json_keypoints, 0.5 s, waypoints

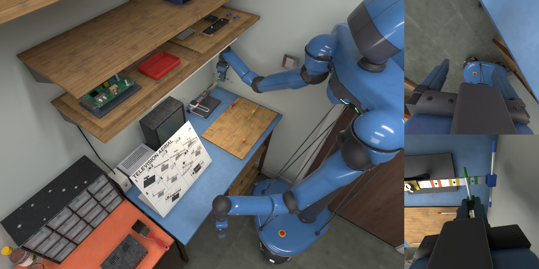R 424 -698 165, 3 -4 -100, -49 -87 2, 15. L 528 260 76, 0 0 -100, 0 -100 0, 94. Base. Camera 581 631 1196, 1 -63 -77, -100 4 -4
{"right": {"points": [421.3, -693.9, 285.0, 432.8, -683.0, 164.8, 415.9, -713.4, 165.4]}, "left": {"points": [527.7, 260.2, 196.3, 527.9, 203.3, 76.2, 527.9, 317.3, 76.3]}, "base": [0.0, 0.0, 0.000]}

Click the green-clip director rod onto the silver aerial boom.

{"right": {"points": [454.4, -725.2, 286.4, 460.3, -717.1, 166.4, 448.6, -733.3, 166.4]}, "left": {"points": [527.4, 260.4, 196.4, 527.6, 203.5, 76.4, 527.6, 317.5, 76.5]}, "base": [-0.1, 0.1, 0.000]}
